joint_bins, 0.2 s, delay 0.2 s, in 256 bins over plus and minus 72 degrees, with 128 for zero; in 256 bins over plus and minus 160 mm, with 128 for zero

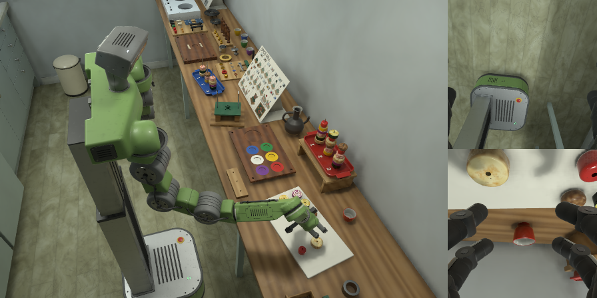R joints 25 7 52 48 48 -94 -96, 664 -370 962, 56 11 -82, -19 98 1, 59, tips 19 -38 147, 18 37 147, -18 37 146, -18 -37 146. L joints 89 30 69 1 137 123 -126, 95 749 1008, 0 0 -100, 100 10 0, 126, tips 18 74 147, 18 -74 147, -18 -74 147, -18 74 147. Torso joints 747. Base. Camera 103 -976 2141, 20 68 -71, 96 -28 0

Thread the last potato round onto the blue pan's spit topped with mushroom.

129 130 126 126 128 129 126 120 128 128 128 128 128 128 128 128 128 128 128 128 128 128 128 128 128 128 128 255 128 128 128 128 128 128 128 128 128 128 128 128 128 128 128 128
